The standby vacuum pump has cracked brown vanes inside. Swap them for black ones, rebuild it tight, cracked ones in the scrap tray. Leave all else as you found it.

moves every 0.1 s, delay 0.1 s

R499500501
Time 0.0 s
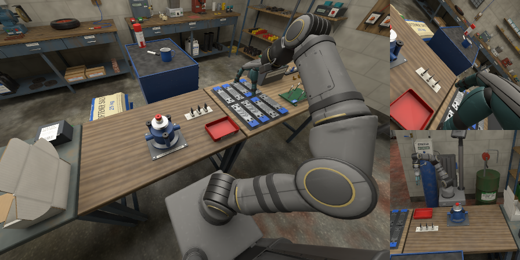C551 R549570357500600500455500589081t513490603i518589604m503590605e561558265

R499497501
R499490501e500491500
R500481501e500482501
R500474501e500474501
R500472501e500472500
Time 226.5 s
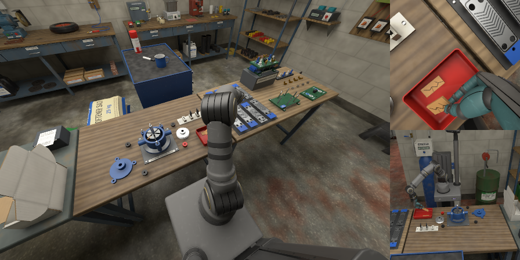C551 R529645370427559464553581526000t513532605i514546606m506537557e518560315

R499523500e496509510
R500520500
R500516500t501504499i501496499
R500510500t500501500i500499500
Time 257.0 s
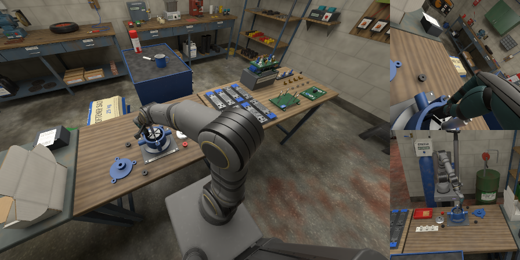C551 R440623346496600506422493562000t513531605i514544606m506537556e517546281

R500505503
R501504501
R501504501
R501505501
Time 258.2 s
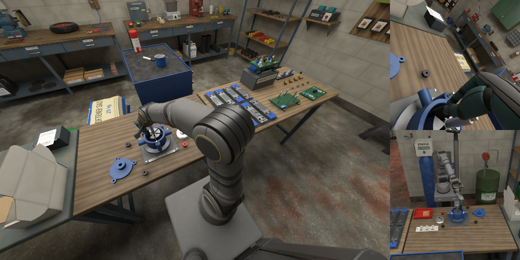C551 R440627347500600503421499562000t513531605i514543606m506537556e515547284

R500519501
R500528501
R501531501
R501528500
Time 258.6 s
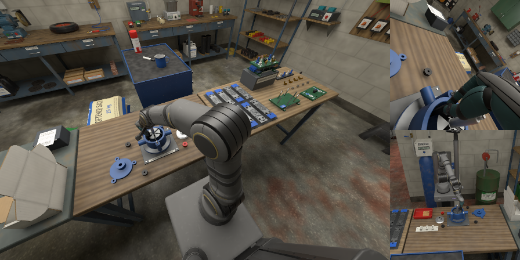C551 R440631347500600503421499562000t513531605i514544606m506537556e514548286

R501523500t501507498i501497499
R501515500t500502500i500499500
R501508500t500499500i500501500
R501503500t500499500
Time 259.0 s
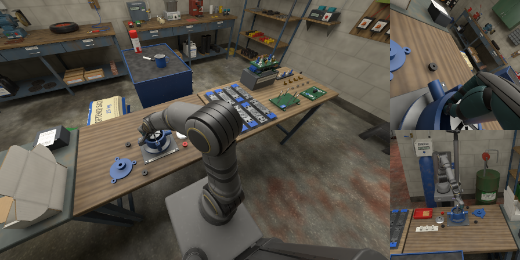C551 R440640347500600503421499562000t513530605i514544606m506537556e511549289

R501501500t500498499i499502500
Rt500498499i499503500
Rt501495499i499508500m500500501
Rt500495500i499511499m500500504
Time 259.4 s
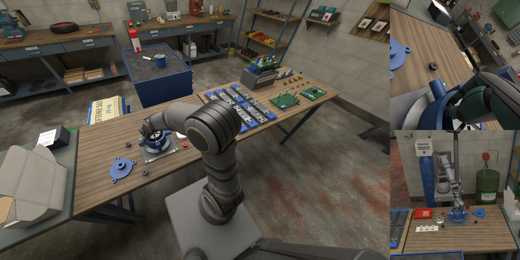C551 R440640347500600503421498562000t512528605i514544606m506537556e511549290

Rt500498500i499511497m500500505
Rt500501500i499510497
Rt500500499i499510499
R499492501t500494500i499515500m499500502
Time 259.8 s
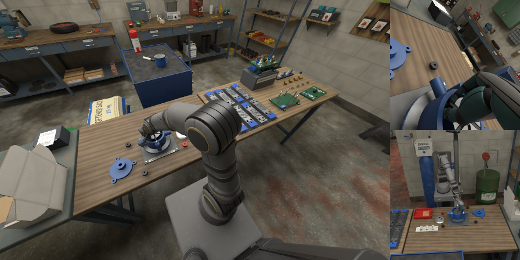C551 R440640347500600503421499562007t513525605i513551603m506537560e511549290

R498482500t500488500i500521500
R492480495499506500500t500483500i500527499
R484486486499514500500t500484500i501526498
R476496479499522500500i500508502
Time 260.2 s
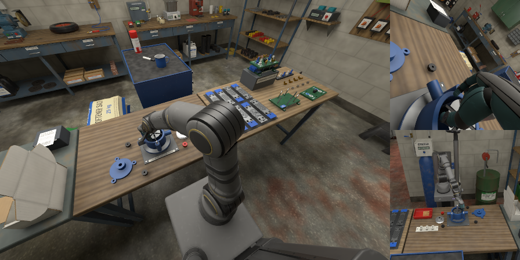C551 R440637347500600502422499563026t513515605i513571602m505537562e512548288

R469505474499529500500t500495500i500495503
R464512472500534500500i500490504e462509486
R459518468501539501500i500493502
R453524462501544501500
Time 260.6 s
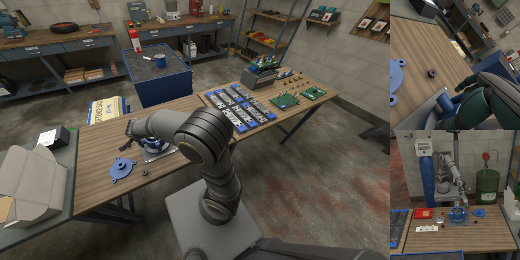C551 R431637339502600500443501582039t513505605i513577605m505537562e505549284

R450528458501547502500
R451530458501546502500
R458528463501541502500
R469522471500531501500
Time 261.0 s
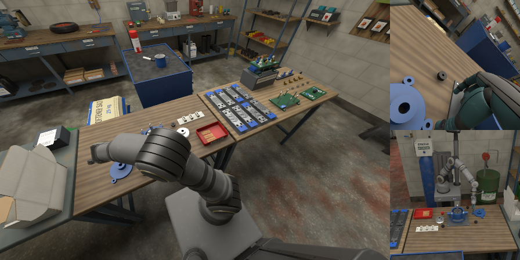C551 R416646327501600500490500599038t513505605i513574605m505537562e485559278

R480515480500521501500
hold
hold
hold
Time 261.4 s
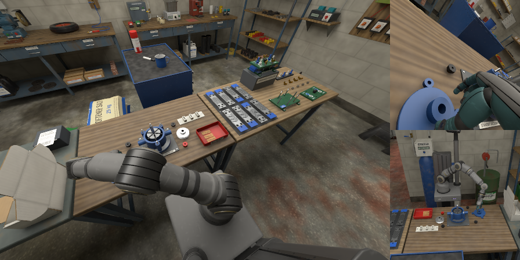C551 R407652319500600500518500598038t513505605i513574605m505537562e474570276

hold
hold
R501500501
hold
hold
R501500502
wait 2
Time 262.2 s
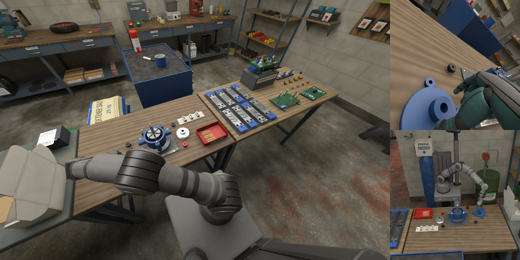C551 R407652318500600500519500598038t513505605i513574605m505537562e473570275

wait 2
Rt500499500i500502500m500500503
Rt500494500i502507500m500503517
Rt500489500i505512500m499518534
Rt500486499i505512499m500545538
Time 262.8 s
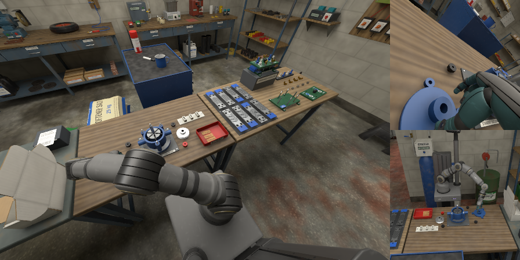C551 R407652319500600500519500598040t513504605i513576606m505536567e473570276

Ri505508498m500547525
Rm502536509
Rm501517500
Rm501507500
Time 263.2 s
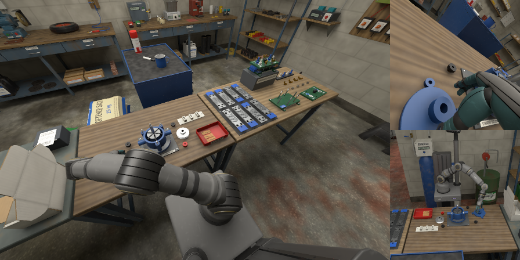C551 R407652319500600500519500598081t513491604i519586605m505583605e473570276

Rt500499500
hold
hold
R500507500t500503501i501499500m500497500
R500515500500501500500t500509501i501493500m500491500
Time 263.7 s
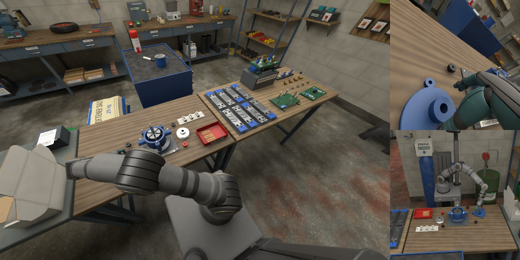C551 R407652319500600500519500598081t513489603i519586605m505590605e473570276

R500519500t500513501i500491500m500488500
R501517500t500512500i500493499m500488500
Rt500503500i500503499m500498500
R501505501t500516500i500494500m500492499
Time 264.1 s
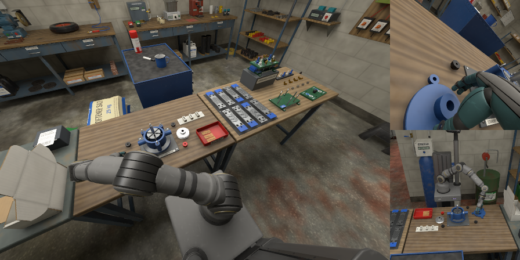C551 R407657318500600500520500598063t513501605i520576606m505578605e472573275

Rt500502500i500497500m500497500
Rt500512499i500494500m500494499
Rt500499499i500501499m500498500
Rt500504500i500497500m500495501
Rt500503500i500496500m500495501
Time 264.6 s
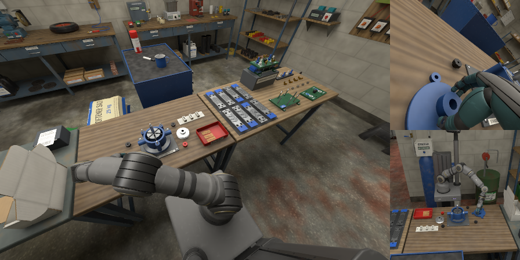C551 R407659318500600500520500598048t513512604i520573606m505572605e471573275

Ri500495500m500495500
Rt500499500i500495500m500495500
Ri500495500m500495500
Ri500495500m500495500
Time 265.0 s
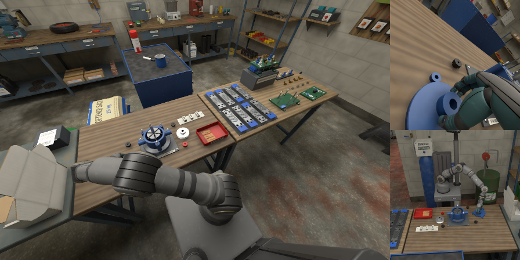C551 R407659318500600500520500598042t513513604i520568605m505566605e471573275

Ri500495500m500495500
Ri500495500m500499500
Ri500495500
Rt500502500i500499500m500498499
Rt501517497i499493498m500491497
Rt502530492i499486496m499485495
Rt503537487i498481494m499482493
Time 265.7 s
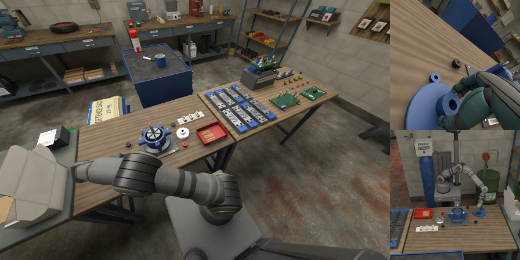C551 R407659318500600500520500598035t513513604i520561605m505561605e471573275

Rt503536488
Rt503536487i498480494m500480492
Rt503536487
hold
hold
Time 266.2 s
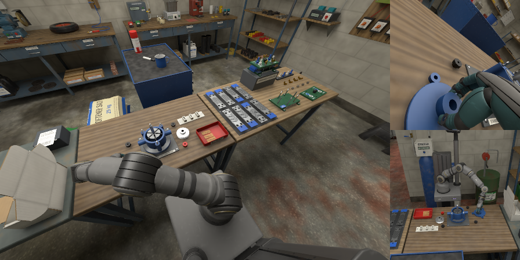C551 R407659318500600500520500598033t513514604i521559605m505560605e471573275

hold
hold
R501499500
hold
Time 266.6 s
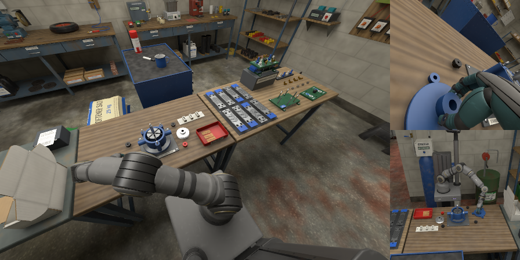C551 R407659318500600500520500598033t513514604i521559605m506560605e471573276

R500499500
R500499500
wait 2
R501498500
R501497500
R501492500
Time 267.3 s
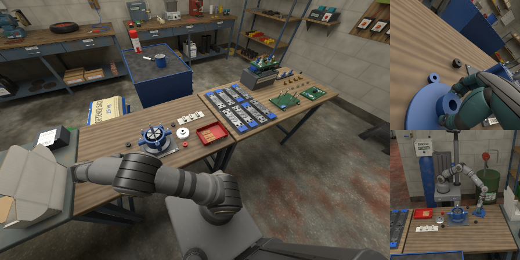C551 R407659318500600500520500598033t513514604i522559605m506560605e471573275

R501486501
R501482501t504538486i496482494m499482493
R501482501
R501486501
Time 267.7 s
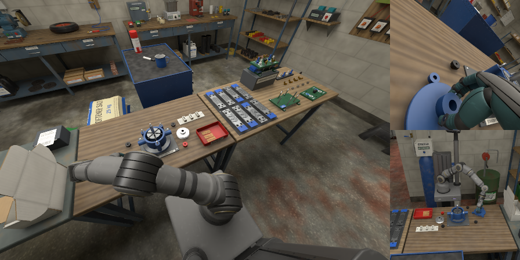C551 R407656318500600500520500598033t513514604i521559605m506560605e472572275

hold
hold
hold
hold
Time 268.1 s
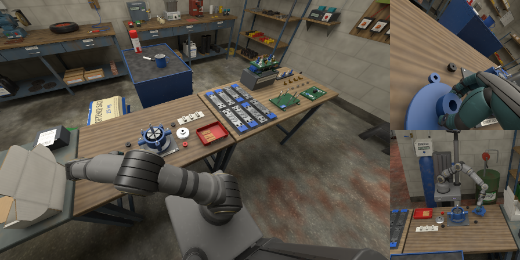C551 R407653318500600500520500598034t513514604i520559605m506560605e473571275

R502486502499499500500
R505473505499496500500
R512456512499490500500
R520445519500484500500
R528440527500478500500
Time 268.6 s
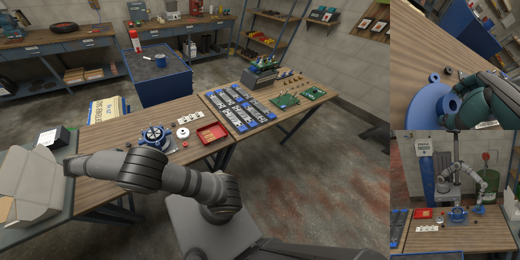C551 R408646319500600500516500599034t513514604i520559605m506560605e477567276

R533440532500474499500
R538444536500473499500
R541447539500473499500
R543451541500475500500
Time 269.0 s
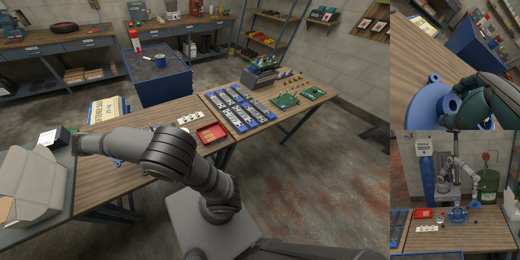C551 R418627329500600500490500599034t513514604i520559605m506560605e493554279

R545454543500478500500
R547460546500483499500
R548468547500489499500
R543483543
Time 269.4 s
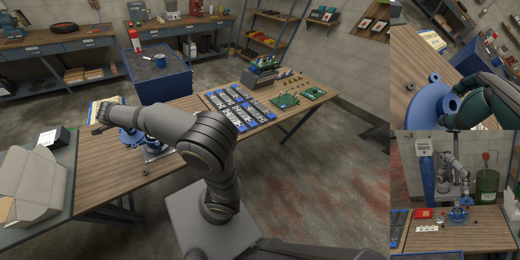C551 R432613342501600499465501594034t513514604i520559605m506560605e509548281

R537498535500497500500
R525510523
R514515514
R506512506
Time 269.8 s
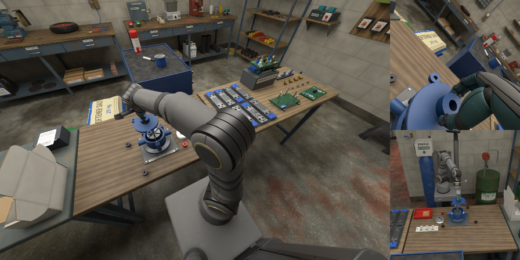C551 R444610355501600500459501591034t513514604i520559605m506560605e514547281

hold
hold
hold
hold
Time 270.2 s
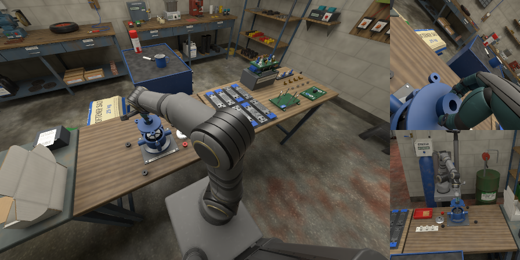C551 R445613356501600500459501591034t513514604i520559605m506560605e514547282

R501501501
R501503501499500500500
R501507501
R501509500
R500509500
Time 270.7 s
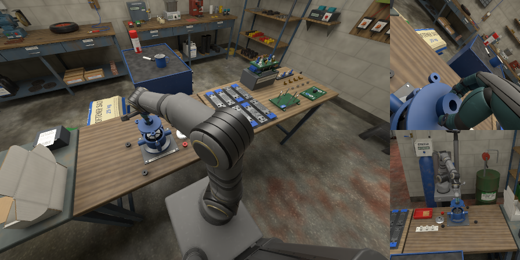C551 R445614356501600499459501591034t513514604i520559605m506560605e514547282

R500507500
R500505501
R501504501
R501504501
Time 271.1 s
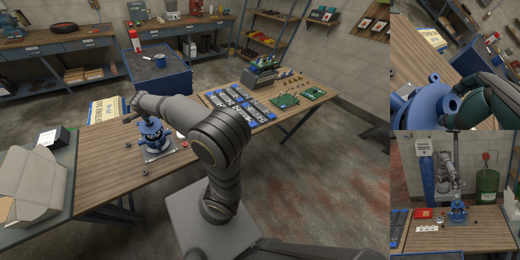C551 R445617356501600499459501591034t513514604i520559605m506560605e513547282

R501505500
R501505500
R501505500
hold
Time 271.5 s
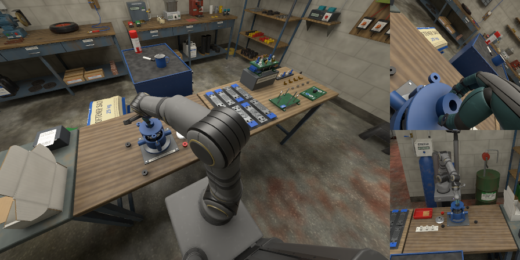C551 R445619356501600499459501591034t513514604i520559605m506560605e512547283

R500502501
R500500501
hold
hold
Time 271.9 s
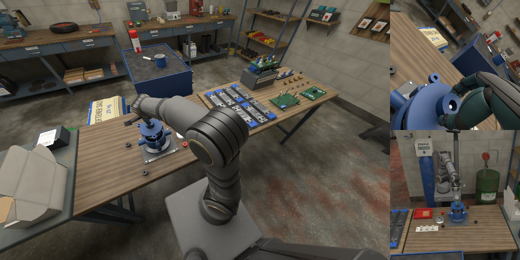C551 R445621356501600499459501591034t513514604i520559605m506560605e512548283

R501504500
R501510500
R501515500
R501516500
